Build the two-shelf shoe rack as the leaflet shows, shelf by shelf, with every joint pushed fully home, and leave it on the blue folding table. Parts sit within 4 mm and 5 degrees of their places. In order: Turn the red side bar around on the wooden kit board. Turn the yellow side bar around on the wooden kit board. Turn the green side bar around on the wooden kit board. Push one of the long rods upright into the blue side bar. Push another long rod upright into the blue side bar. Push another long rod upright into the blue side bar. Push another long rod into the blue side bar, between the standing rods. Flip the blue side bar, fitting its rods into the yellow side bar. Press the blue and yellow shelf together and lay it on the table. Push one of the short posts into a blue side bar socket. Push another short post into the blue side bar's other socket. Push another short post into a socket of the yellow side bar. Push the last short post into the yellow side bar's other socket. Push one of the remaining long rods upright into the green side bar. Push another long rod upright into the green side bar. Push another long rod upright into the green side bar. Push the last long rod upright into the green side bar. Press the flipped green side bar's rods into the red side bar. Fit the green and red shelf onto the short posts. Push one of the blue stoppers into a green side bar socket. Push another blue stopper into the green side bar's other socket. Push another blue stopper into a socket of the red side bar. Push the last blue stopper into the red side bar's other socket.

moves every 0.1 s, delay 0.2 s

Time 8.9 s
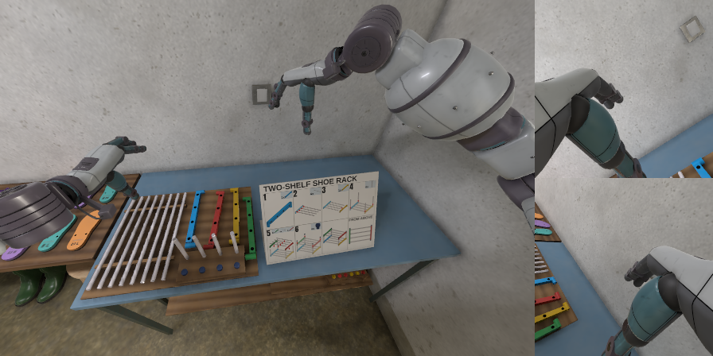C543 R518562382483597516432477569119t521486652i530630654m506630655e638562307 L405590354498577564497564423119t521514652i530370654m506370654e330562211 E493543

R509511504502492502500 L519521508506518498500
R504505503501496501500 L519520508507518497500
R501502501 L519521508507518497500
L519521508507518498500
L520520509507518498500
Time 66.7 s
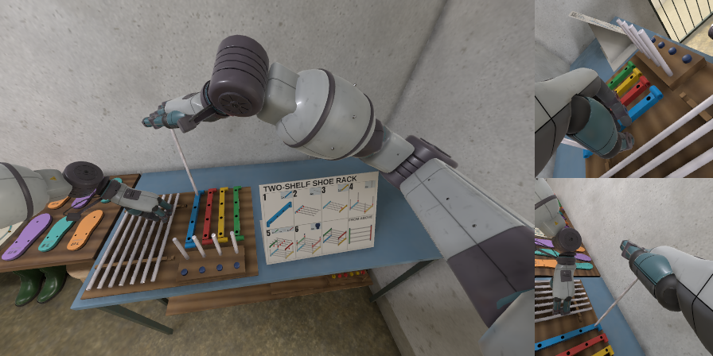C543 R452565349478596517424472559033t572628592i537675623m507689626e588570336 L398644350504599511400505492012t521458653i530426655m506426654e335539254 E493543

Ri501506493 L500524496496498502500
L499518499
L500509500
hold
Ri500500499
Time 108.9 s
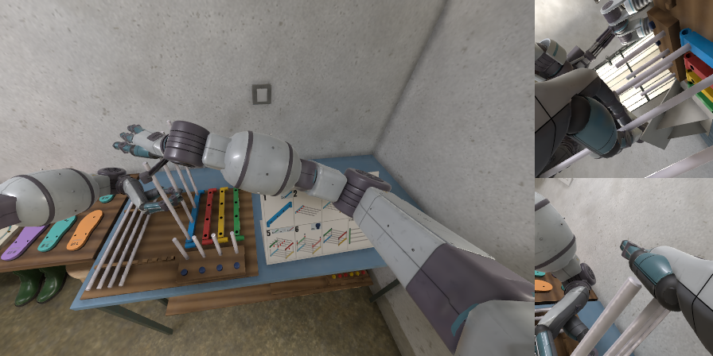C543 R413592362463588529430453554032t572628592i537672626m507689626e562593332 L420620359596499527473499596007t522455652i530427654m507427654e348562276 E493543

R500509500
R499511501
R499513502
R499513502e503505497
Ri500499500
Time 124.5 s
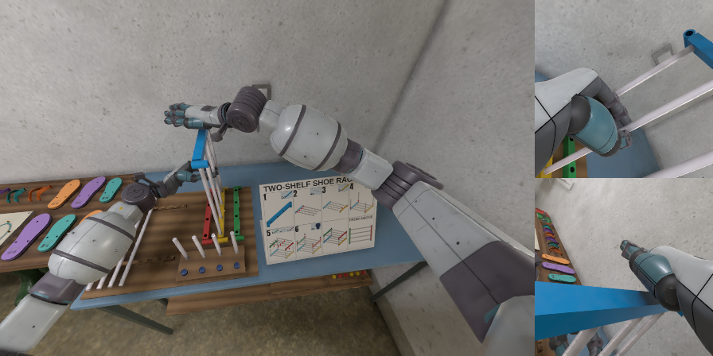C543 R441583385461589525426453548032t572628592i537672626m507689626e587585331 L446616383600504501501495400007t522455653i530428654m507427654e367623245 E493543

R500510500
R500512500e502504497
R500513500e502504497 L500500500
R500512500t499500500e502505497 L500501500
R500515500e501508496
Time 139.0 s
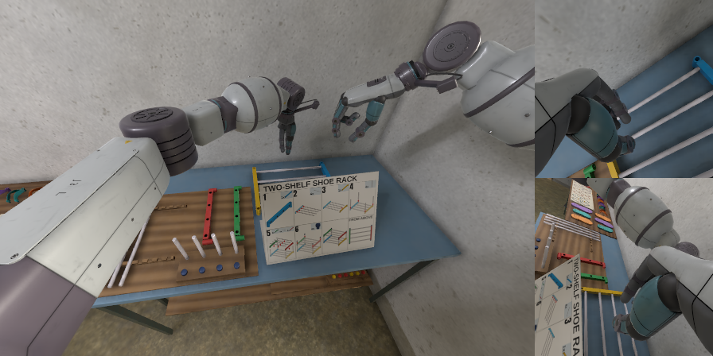C543 R553571368490599504407490536011t521536653i523580655m508554593e657555283 L519612423503593463513463408022t522463653i530421655m506421655e443547332 E493544

R454520477499502499500 L474501500496483496500e479506498
R454519478500502499500 L473504500496482496500e479509497
R454518477500502499500 L473504499496482496500
R454518476499502499500 L473505498496481497500
R454519476499501499500e477512526 L474505498496481497500
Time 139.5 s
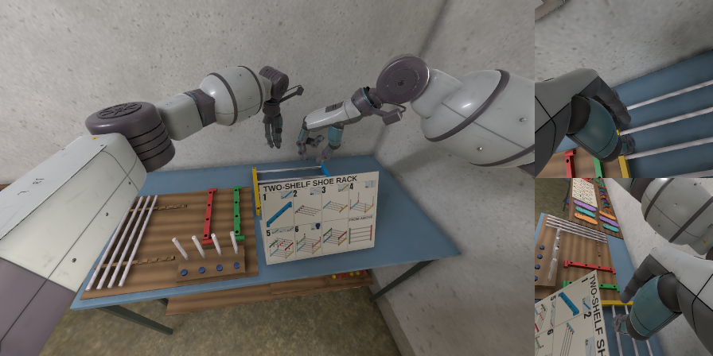C543 R528582355493600503408493540011t521536653i523580655m508554593e649561293 L506609422520590461535456417022t522463653i530421655m506421655e431549331 E493544

R454519477500501499500e474512527 L474505499496482496500
R454519477500502499500e470514528 L474505499496482496500
R454519477499502499500 L473505499496481496500
R454519476499502498500 L473505498496482496500
R454519476 L474505498497482496500
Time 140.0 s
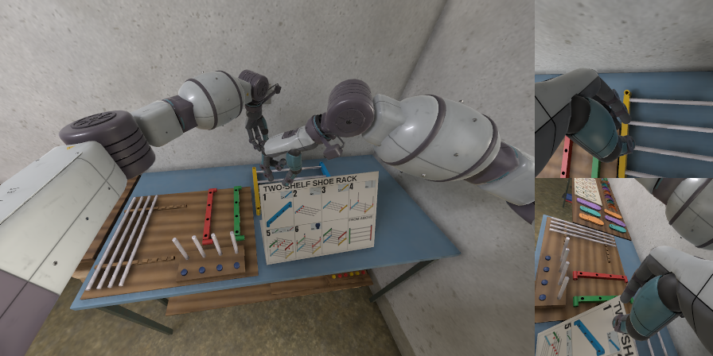C543 R502592343496600502410496543011t521536653i523580655m508554593e634569308 L493611422540585465558448438022t522463653i530421655m506421655e419552328 E493543

R454519477500501499500 L474504498497482497500
R455520477499502498500 L474504498496482497500
R460520479e458516521 L475505497496481496500
R470522484500501499500e470515512 L474506497496481496500
R481523490e482515503 L474505497496482496500
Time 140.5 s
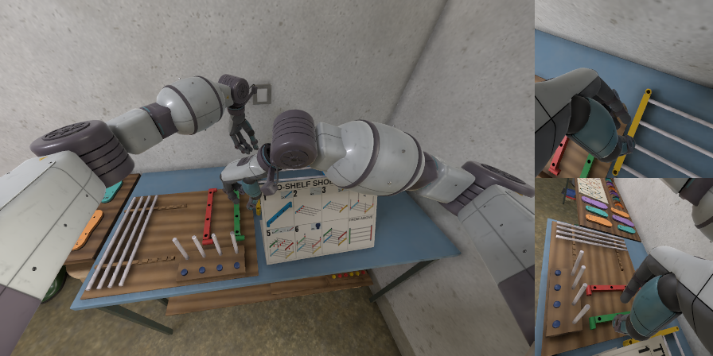C543 R478602330500600500411500546011t521536653i523580655m508554593e611579323 L479613421556580477571440464022t522463653i530421655m506421655e408556324 E493543

R491524495e494515497 L475503498496482496500
R499523499 L475505497496482496500
R501517500 L476506497496482497500
R500509501 L475503498496482497500
R500504501 L475504497496482496500
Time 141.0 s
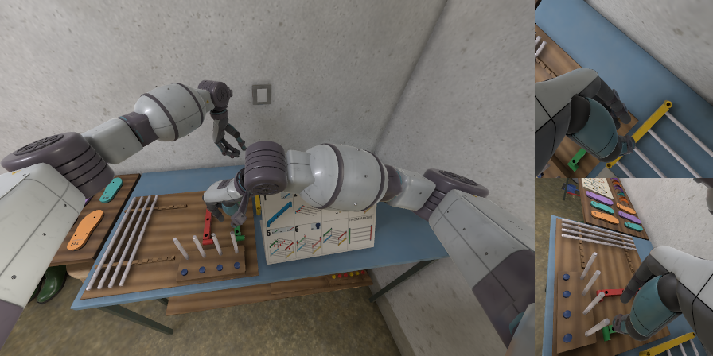C543 R471615327500600500411500546011t521536653i523580655m508554593e606586322 L465616421567574493574433495022t522463653i530421655m506421655e397560319 E493543

L475506496497481496500
L475505497497481496500
L475504498496482496500
L476505497496482496500
L476505497496482496500
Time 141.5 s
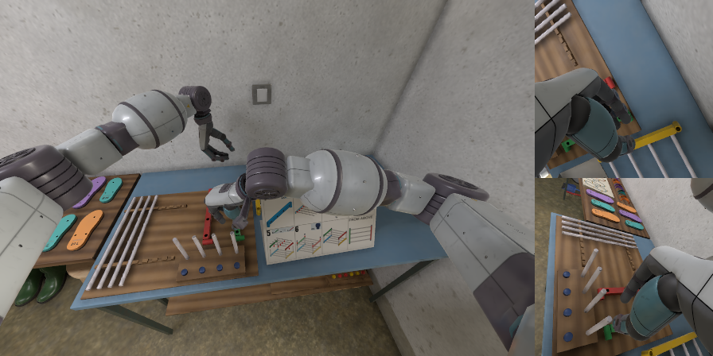C543 R471616327500600500411500546011t521536653i523580655m508554593e607586322 L452618420571569514565428524022t522463653i530421655m506421655e387563313 E493543

L476504497496482496500
L479504497497484497500
hold
L498500500
L501499501500500500500
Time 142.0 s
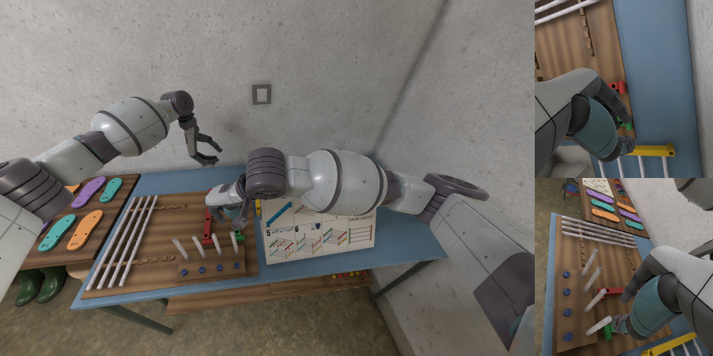C543 R471616327500600500411500546011t521536653i523580655m508554593e607587322 L440621419568566532549427547022t522463653i530421655m506421655e380566308 E493543

hold
hold
L490502499498493498500
L480503497497485497500
L475504495496481496500
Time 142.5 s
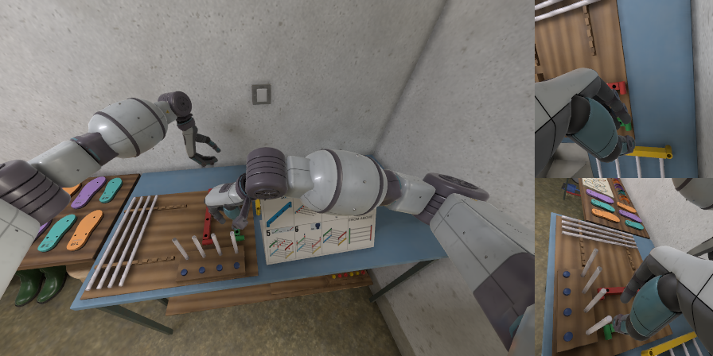C543 R471616327500600500411500546011t521536653i523580655m508554593e607586322 L440620419568566532548426548022t522463653i530421655m506421655e379566307 E493543

L476504494495481496500t500499500i500503500m499502500
L478503489494482497500t500495500i500505500m499505500
L480500485493483498500t500497499i500504499m500501499
L481499481492483498500t499500500m500501500
L481500479491483498500t500498500i500501500m500501500
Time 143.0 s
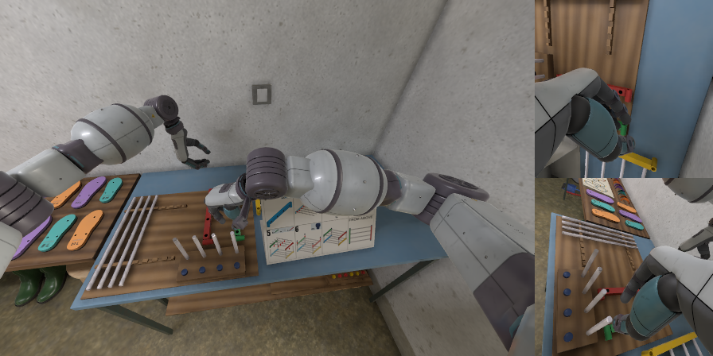C543 R471616327500600500411500546011t521536653i523580655m508554593e607586321 L427622416558565548524429567016t522461653i530424655m505424655e371568300 E493543

L480499479491483498500t500498500i500503500m500502500
L481498479491483498500t501493499i499505499m500503499
L480499479491483498500t500499500i499500500m500501500
L481499479491484497500t500499500i500500499
L481499480491484497500t499502501i500497501
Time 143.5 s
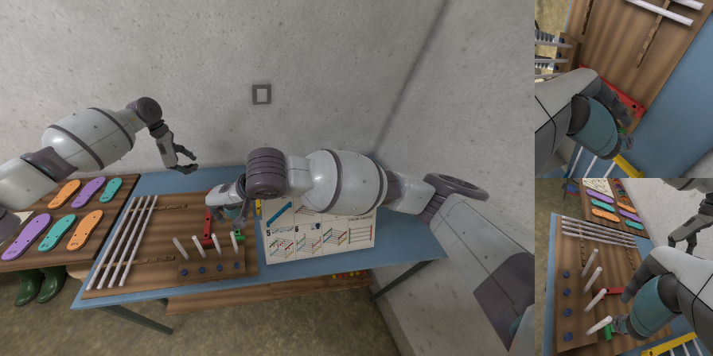C543 R471616327500600500411500546011t521536653i523580655m508554593e607586322 L416622405543572555496441581009t522457652i530429654m506426654e361568291 E493543

L481499480491483498500
L480499480491483498500
L481498480491484498500
L480498480491484498500
L481499480491483498500
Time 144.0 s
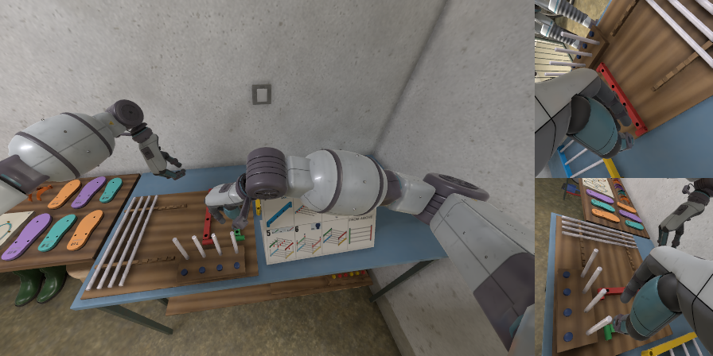C543 R471616327500600500411500546011t521536653i523580655m508554593e607586322 L404621394529579554467455583012t521458653i529426655m506426654e354568282 E493543

L480499480491483498500
L480499480491483498500
L481499480491483498500
L481499480491483497500
L480499481492483498500
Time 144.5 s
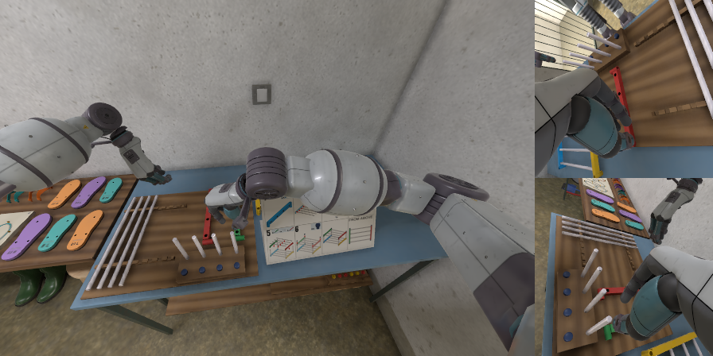C543 R471616327500600500411500546011t521536653i523580655m508554593e607586322 L393621383515587547440470574012t521458653i529426655m506426654e347566272 E493543

L480499481492483498500
L480499480491483498500
L480498481491483497500
L480498481491484497500
L480499481491483498500e490492481
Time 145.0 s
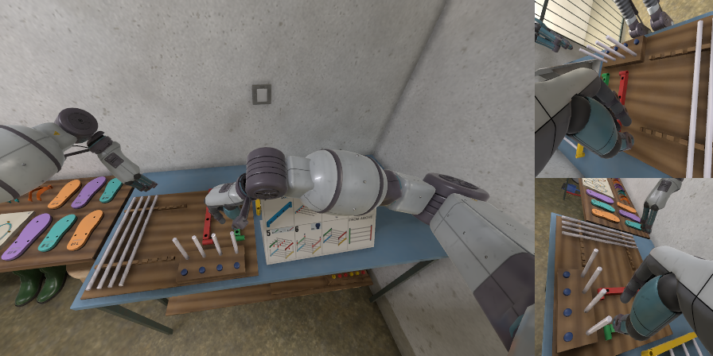C543 R471616327500600500411500546011t521536653i523580655m508554593e607586322 L382620372505593536418483555012t521458653i529426655m506426654e341564261 E493543

L480500481491483498500e490490479
L479499481492483498500e491493480
L479498481491483498500
L480500480491483498500
L480500481491483498500
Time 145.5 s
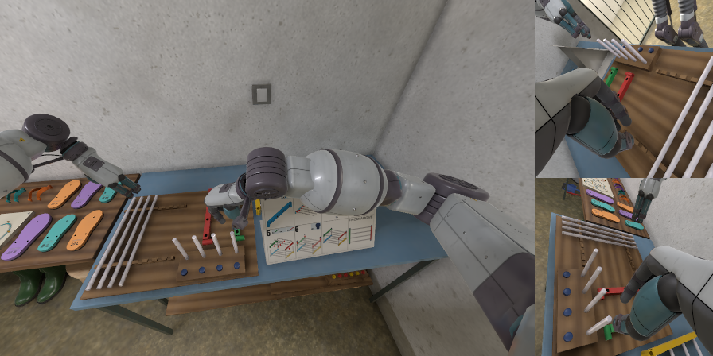C543 R471616327500600500411500546011t521536653i523580655m508554593e607586322 L371620361500598521404494527012t521458653i529426655m506426654e336560251 E493543

L479500481492483498500
L480499482492484498500
L481499483492485498500
L486500487494489499500
L491500492496493499500
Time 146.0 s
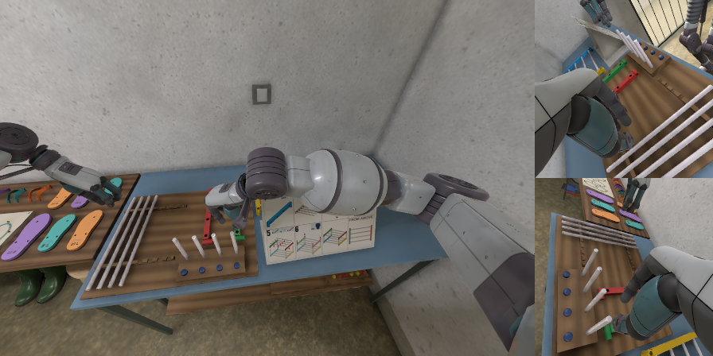C543 R471616327500600500411500546011t521536653i523580655m508554593e607586322 L360619350499600505400499497012t521458653i529426655m506426654e332557240 E493543

hold
L499500499
L500501500500500500500
hold
Rt500502500i500499500
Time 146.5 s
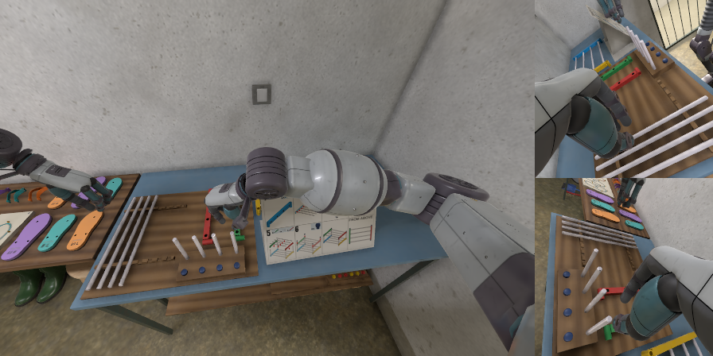C543 R471616327500600500411500546011t521536653i523580655m508554593e607586322 L357619346500600500401500488012t521458653i529426655m506426654e332557238 E493543

R501504499t500504499i500497499m500500499
R502509499t500501500i500499500m500500499
R503516499m501500500
R503521499m500500501
R503522499
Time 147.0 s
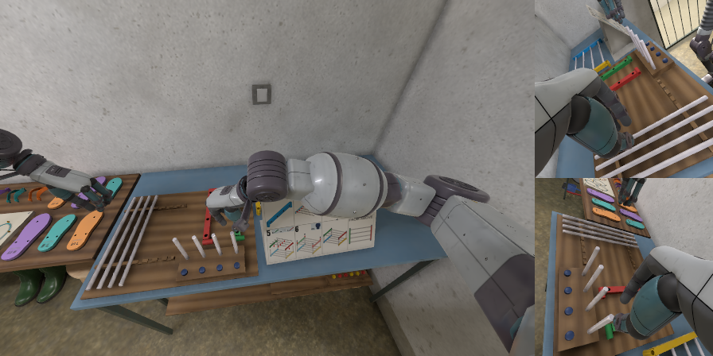C543 R472620326500600500411500546009t521537653i523579655m509554592e608588320 L356620346500600500401500487012t521458653i529426655m506426654e332557238 E493543

R501521500
R500521500
R500521500e503507494
R500516500 L500500500
R500510500
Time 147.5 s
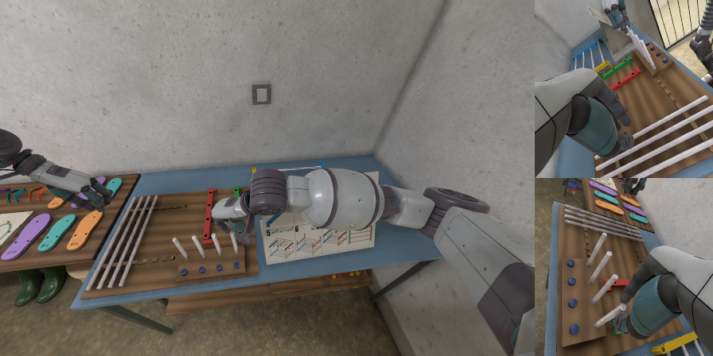C543 R472632326500600500411500546009t521537653i523579655m508554593e610594316 L356620346500600500401500487012t521458653i529426655m506426654e332557238 E493543

R500506499
hold
R500500500
Rt500502500i500499500
Rt500505500i500496500
Rt500505500
Rt500505500i500495500
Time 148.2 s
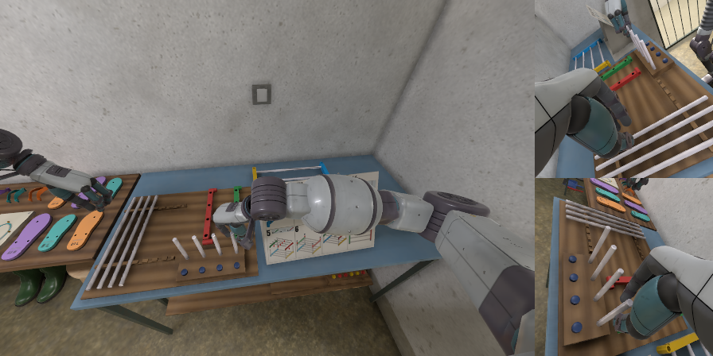C543 R472635326500600500411500546007t521539653i523578655m508554593e610595315 L356620346500600500401500487012t521458653i529426655m506426654e332557238 E493543

Rt500505500i500495500
Rt500504500i500495500
Rt500500499i500499500
Rt501504499i501496499m500500499
Rt501508497i501492497m500499496
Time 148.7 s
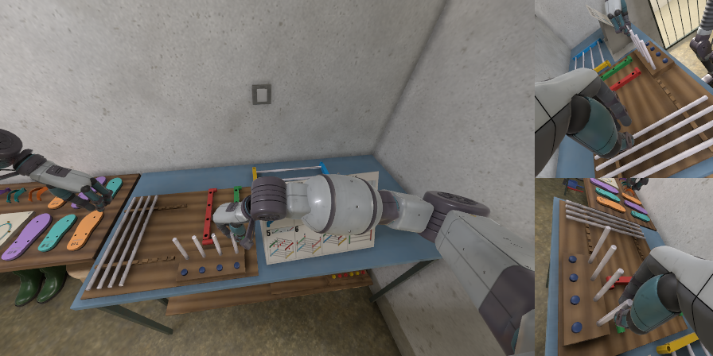C543 R472635326500600500411500546000t521543654i524573655m508554593e610595315 L356620346500600500401500487012t521458653i529426655m506426654e332557238 E493543

Rt501511497i501490497
Rm500500496
Rt501510497i502490497m500500496
Rm500500496
Rm500500496
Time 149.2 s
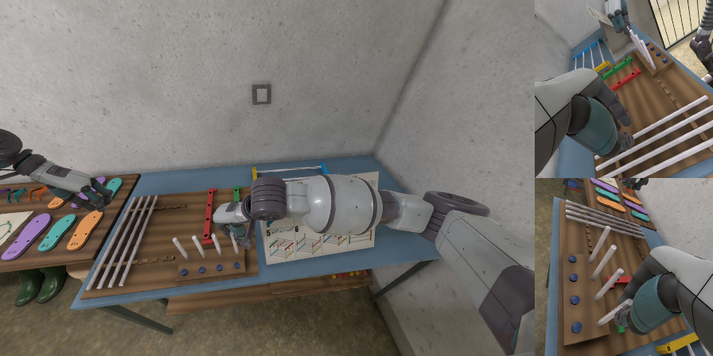C543 R472635326500600500411500546000t521544653i524572655m508554588e610595315 L356620346500600500401500487012t521458653i529426655m506426654e332557238 E493543

Rm500500496
hold
R500498500m500500496
R500495500
R500489500
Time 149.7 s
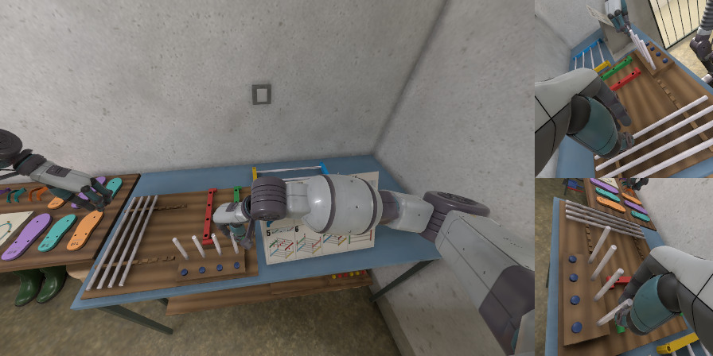C543 R472634326500600500411500546000t521545653i525572655m509554583e610595315 L356620346500600500401500487012t521458653i529426655m506426654e332557238 E493543

R500483501m500501498
R500474504500501500500
R499468509499503500500
R498473521499506500500
R497482535500509500500e492487511
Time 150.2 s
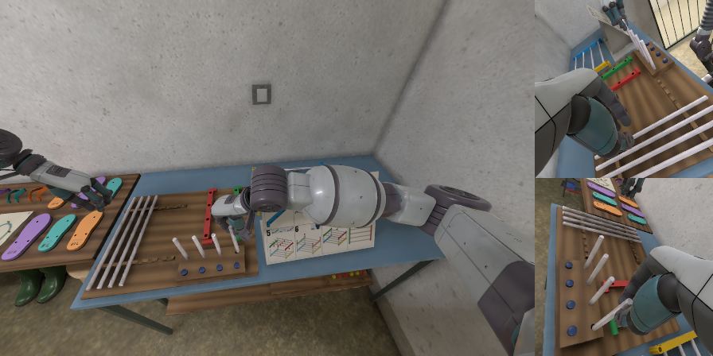C543 R472623328500600500412500548000t521545653i525572655m509555579e609590319 L356619346500600500401500487012t521458653i529426655m506426654e332557238 E493543

R497492547500511500500e491490510
R496497554500513500500e489494508
R496500556500514500500e486498508
R496499556501514500500e485498509
R497501555501514500500e484498509
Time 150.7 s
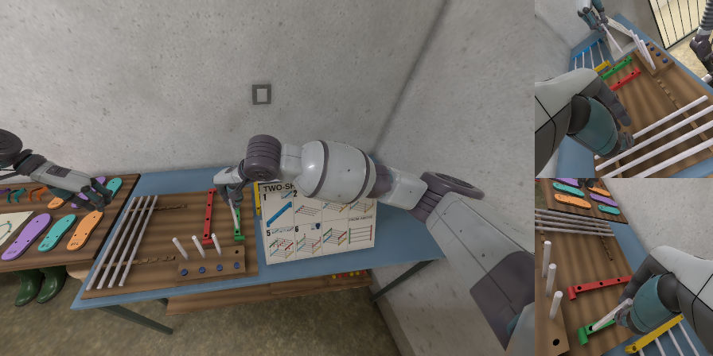C543 R470618353500600499424501565000t521545653i525572655m509555579e603586324 L356619346500600500401500487012t521458653i529426655m506426654e332557238 E493543

R499500554501514500500
R509500550501513500500t503510498m500501499
R520501544501513500500
R533500538501514500500
R542500533501514500500e521494492
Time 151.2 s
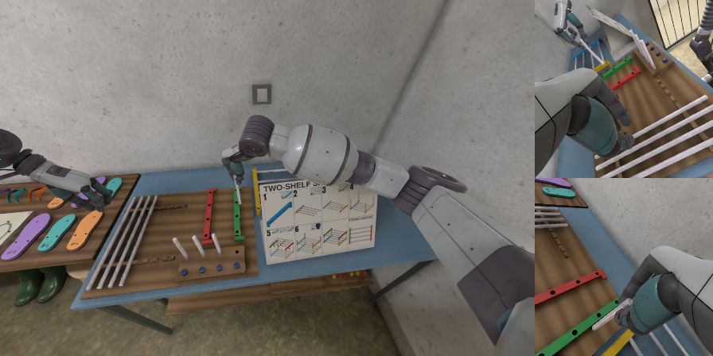C543 R474619380500600498443501582000t522545653i525572655m509556579e598585327 L357620346500600500401500487012t521458653i529426655m506426654e332557238 E493543

R546500532501514500500e524493491
R547500532501514499500e522494491
R546501531501514499500e520496491
R545499531501514500500e518495492
R545500531500513500500e516495493
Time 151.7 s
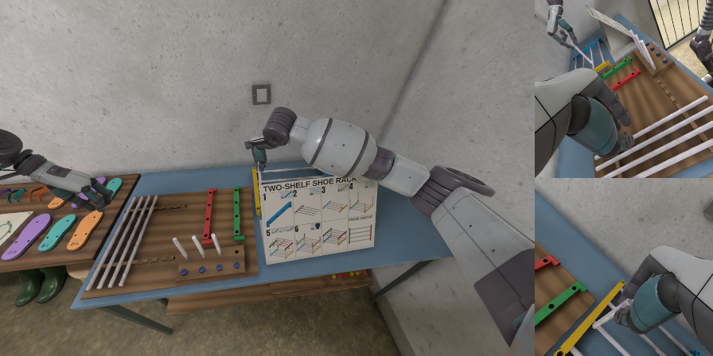C543 R498619398500600499467501594000t522545653i525572655m509556578e609582322 L356620346500600500401500487012t521458653i529426655m506426654e332557238 E493543

R546501532500513499500e514495494
R546500531501514499500e511495495
R546500531501514499500e510495495
R545499531500514500500e508495496
R545500531500514500500e506495498
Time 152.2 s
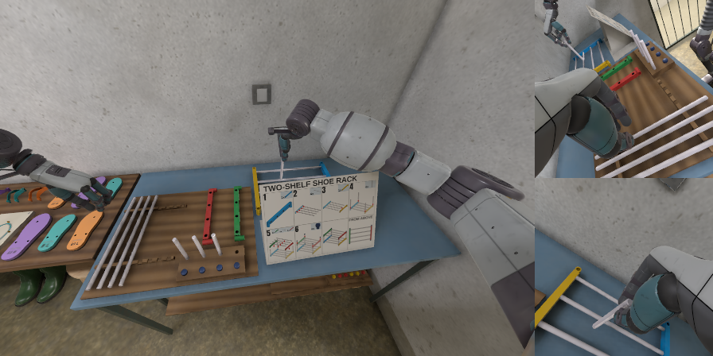C543 R523619415500600499492501600000t522545653i525572655m509556578e617579319 L356619346500600500401500487012t521458653i529426655m506426654e332557238 E493543

R546500532500513499500e505495499
R546500532501513499500e503495500
R545499531501514499500e501495501
R545500531501514499500e499495503
R545501531500514500500e497495504
